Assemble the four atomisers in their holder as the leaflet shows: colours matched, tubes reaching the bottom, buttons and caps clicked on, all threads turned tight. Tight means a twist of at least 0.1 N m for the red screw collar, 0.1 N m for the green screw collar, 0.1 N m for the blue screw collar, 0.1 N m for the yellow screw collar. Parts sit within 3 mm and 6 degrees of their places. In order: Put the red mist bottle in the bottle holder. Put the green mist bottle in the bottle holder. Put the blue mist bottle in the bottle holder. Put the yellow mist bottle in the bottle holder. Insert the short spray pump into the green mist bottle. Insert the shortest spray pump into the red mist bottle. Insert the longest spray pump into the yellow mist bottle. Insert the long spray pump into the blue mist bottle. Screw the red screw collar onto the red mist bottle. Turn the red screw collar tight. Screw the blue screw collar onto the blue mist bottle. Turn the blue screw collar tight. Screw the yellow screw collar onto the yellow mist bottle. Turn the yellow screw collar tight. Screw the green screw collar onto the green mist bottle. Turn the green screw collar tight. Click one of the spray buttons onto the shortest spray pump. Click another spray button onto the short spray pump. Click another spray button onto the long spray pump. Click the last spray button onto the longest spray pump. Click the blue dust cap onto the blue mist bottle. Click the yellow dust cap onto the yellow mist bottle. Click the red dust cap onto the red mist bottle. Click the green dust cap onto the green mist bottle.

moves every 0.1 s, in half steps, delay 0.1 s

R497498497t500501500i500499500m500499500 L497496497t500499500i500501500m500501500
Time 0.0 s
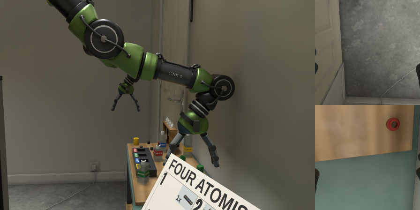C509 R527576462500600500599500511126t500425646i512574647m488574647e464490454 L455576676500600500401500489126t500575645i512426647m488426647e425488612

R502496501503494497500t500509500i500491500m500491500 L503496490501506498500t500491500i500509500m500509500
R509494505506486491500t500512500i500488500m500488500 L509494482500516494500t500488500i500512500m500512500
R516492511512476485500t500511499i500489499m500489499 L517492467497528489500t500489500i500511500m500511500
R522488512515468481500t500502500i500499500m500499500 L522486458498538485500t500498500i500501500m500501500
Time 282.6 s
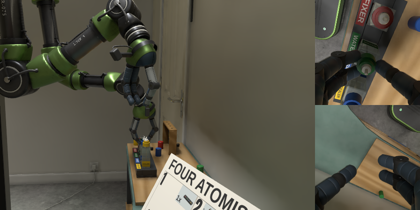C509 R490528440500600500431500572028t500477645i512522646m488522647e404517455 L488581531499600500596501529017t500518644i512483646m488485646e394516560

L500498500499584497500
L502498501499548497500
Lt500492498i500508498
Lt500495499i500506499m500503499
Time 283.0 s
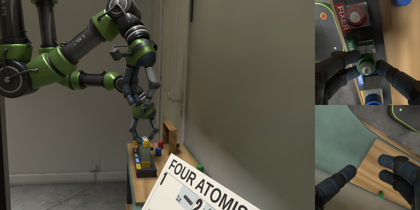C509 R490528440500600500431500572028t500477645i512522646m488522647e404517455 L489580531500600501599500486017t500518644i512483646m488485646e390517562

hold
Li500506498
Lt500494498
hold
L496500501
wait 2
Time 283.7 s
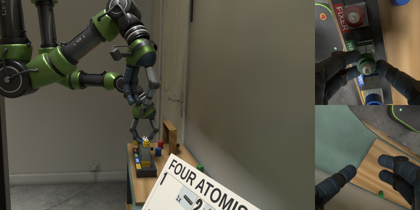C509 R490528440500600500431500572028t500477645i512522646m488522647e404517455 L489580531500600500599500484017t500519645i512483647m488485646e390517562

hold
Lt500495498i500505498
Lt500498499i500502499m500501499
Lt500501500i500499500m500499500
Lt500502500i500498500m500498500
Lt500503500i500497500m500497500
hold
Lt500501500
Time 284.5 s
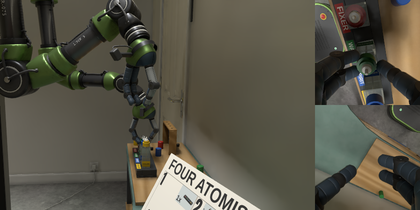C509 R490528440500600500431500572028t500477645i512522646m488522647e404517455 L488581531500600500599500484022t500521645i512481647m488483646e390517562

L497498501500474500500
L497498503500436500500
L497498501500400500500i500499500m500498500
L499498502500380500500
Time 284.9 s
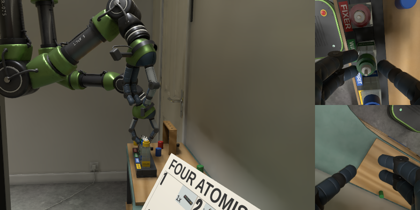C509 R490528440500600500431500572028t500477645i512522646m488522647e404517455 L488581531500600500600500492024t500522645i512480647m488481646e390517562

L502496501501370498500t500501501m500498501
L499496502501366498500
L499496502503366499500
L497498501502366501500
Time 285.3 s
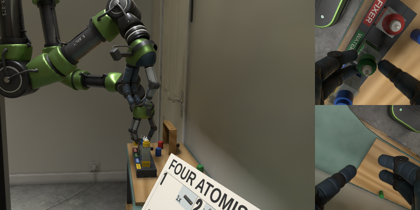C509 R490528440500600500431500572028t500477645i512522646m488522647e404517455 L488581531500600499575501566027t500523646i512479647m488479646e397516558

L497498501502366501500
L496498501502364501500
L497496501501384503500
L497496501501428503500
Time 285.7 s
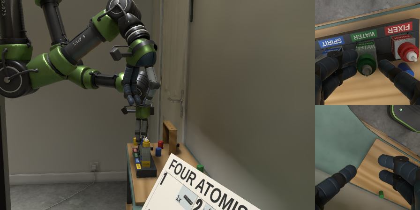C509 R490528440500600500431500572028t500477645i512522646m488522647e404517455 L488581531501600499515500599027t500523646i512479647m488479647e410513552

L497498501499468502500
hold
hold
hold
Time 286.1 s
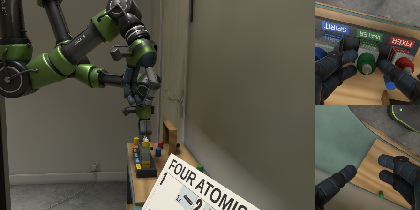C509 R490528440500600500431500572028t500477645i512522646m488522647e404517455 L488580531501600500473500596027t500523646i512479647m488479647e415511550

Lt500496500i500503500m500504500
Lt500494500i500505500m500505500
Li500505500m500505500
L497498501t500496498i500502499m500503499
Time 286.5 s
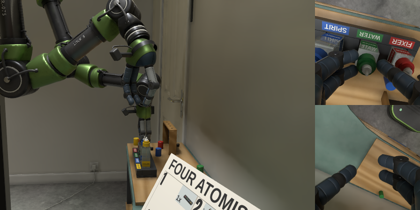C509 R490528440500600500431500572028t500477645i512522646m488522647e404517455 L488580531500600500473500596021t500520646i512481647m488482647e415511550

Lt500493497i500504498m500504498
Lt500490496i500507497m500507497
L497498501500504500500i500508498
L498498499500534500500i500508498m500507498
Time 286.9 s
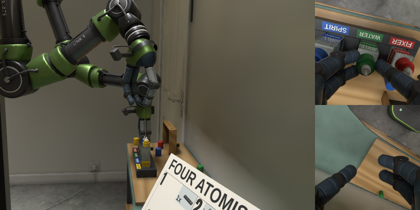C509 R490528440500600500431500572028t500477645i512522646m488522647e404517455 L488580531500600500473500596017t500517645i512482646m488483646e415511550

L500500500500570500500t500491497
L499500502500596500500m500507498
L497500501500608500500
L497498501501610498500
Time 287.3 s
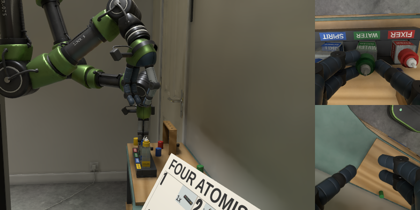C509 R490528440500600500431500572028t500477645i512522646m488522647e404517455 L488581531500600500505500600016t500517645i512483646m488484646e410512551

L497498501501612498500
L499498502501612498500
L499498502501612498500
L500498500499612497500
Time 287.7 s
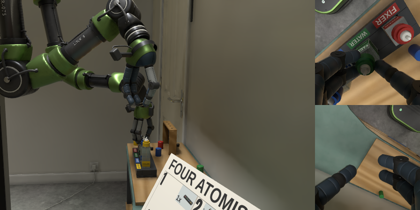C509 R490528440500600500431500572028t500477645i512522646m488522647e404517455 L488581531499600500566501575016t500517645i512482646m488484646e400515556

L498498499499612497500
L498498499499610497500
L498498499499606497500
L499498502499578497500
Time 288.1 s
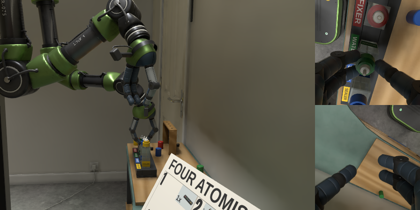C509 R490528440500600500431500572028t500477645i512522646m488522647e404517455 L488581531499600500597501526016t500517645i512482646m488484646e392517561

L501498503
hold
hold
hold
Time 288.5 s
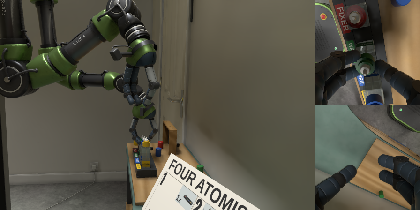C509 R490528440500600500431500572028t500477645i512522646m488522647e404517455 L488580531500600500599500484016t500517645i512482646m488484646e390517562

hold
Lt500495499i500505499m500504499
Lt500499500i500501500m500501500
Lt500501500i500499500m500499500
Lt500502500i500497500m500497500
Lt500503500i500497500m500497500
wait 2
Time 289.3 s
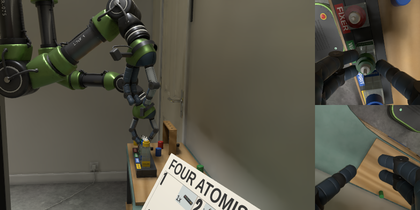C509 R490528440500600500431500572028t500477645i512522646m488522647e404517455 L488581531500600500599500484021t500519645i512480647m488481646e390517562

Lm500499500
L498500499500484500500t500501500m500499500
L497500501500446500500m500499500
L497498501500410500500t500501500m500499500
